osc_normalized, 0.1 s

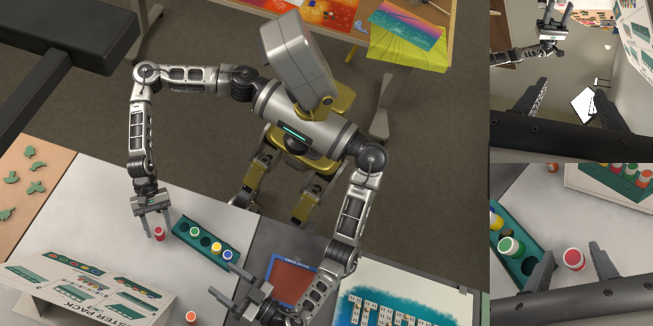R 520 -194 62, 39 58 -71, 83 -56 0, 52. L 557 70 212, 1 -100 -1, 98 0 18, 70. Base. Camera 781 193 1240, -45 -23 -86, -57 82 8

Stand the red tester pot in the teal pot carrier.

[-0.002, 0.002, -0.001, 0.000, 0.000, 0.000, 0.57, 0.000, 0.000, 0.000, 0.000, 0.000, 0.000, -0.28, 0.000, 0.000, 0.000]
